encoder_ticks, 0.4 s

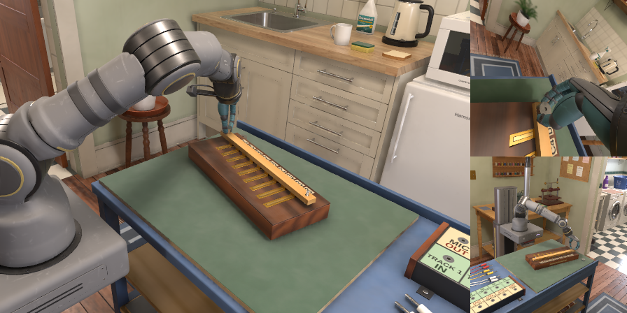R joints 38 54 62 89 -53 32 2, 592 99 91, -1 -2 -100, 83 55 -2, 19, tips 11 22 104, 20 53 105, 5 54 105. Torso joints 567. Base. Camera -71 -576 540, 63 60 -49, 71 -70 5
2476,2665,2749,3064,1449,2409,2070,19,11,22,104,20,53,105,5,54,105,567,0,0,2048

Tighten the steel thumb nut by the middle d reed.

2076,2475,2336,3081,1312,2519,3010,4,15,37,101,18,44,102,5,47,103,567,0,0,2048
